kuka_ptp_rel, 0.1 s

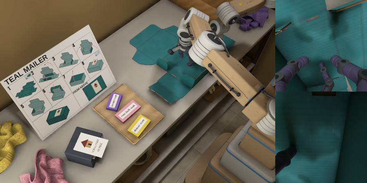R joints 91 -2 -111 68 -59 10 -16, 430 -26 17, 2 19 -98, -100 2 -2, 85, tips 0 -50 145, 0 51 146. L joints 100 -5 -118 54 -58 27 -40, 494 44 81, 5 -21 -98, 96 -27 10, 37, tips 0 24 147, 0 -29 149. Torso joints 537. Base. Camera 6 889 1150, 39 -43 -81, -73 -69 1

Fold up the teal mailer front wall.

R: GRIP(69.1)
L: PTP_REL {A1 2.40, A2 0.26, A3 -1.99, A4 2.93, A5 1.18, A6 -0.86, A7 -6.17}
L: GRIP(30.5)
